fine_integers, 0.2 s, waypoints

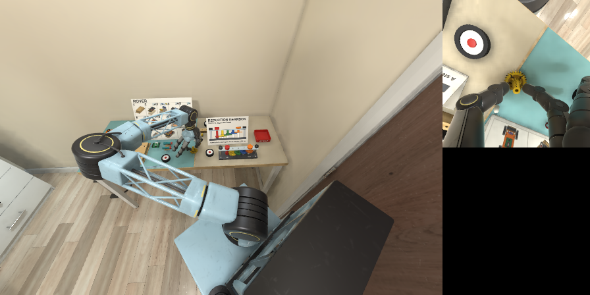R 641 -113 845, 0 5 -100, 12 99 5, 25, tips 0 -26 175, 30 124 158, 0 22 177, -30 123 158. Base. Camera 0 155 1634, 50 -41 -77, -63 -78 0
64144,-11293,84472,-1806,-31303,-816,2479,0,-2582,17529,3034,12385,15783,0,2226,17710,-3034,12302,15785,0,0,0

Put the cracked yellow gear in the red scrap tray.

64150,-11289,84478,-1582,-31360,-842,2957,0,-2733,17591,3034,12525,15717,0,2482,17804,-3034,12513,15729,0,0,-1
